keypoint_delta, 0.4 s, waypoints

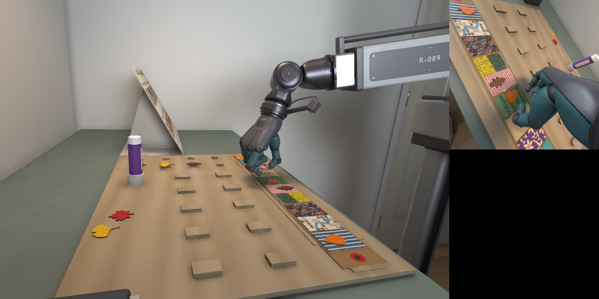R 109 211 593, 18 97 15, -74 24 -63, 13, tips 17 25 104, 17 70 106, 6 37 86, -8 32 78, -18 33 71. Base. Camera 1100, 1 26 97, 100 -5 0

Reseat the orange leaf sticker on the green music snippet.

R520500490459503515490499504t500500501i500500500m500500500r500500499l501500500 B500500500
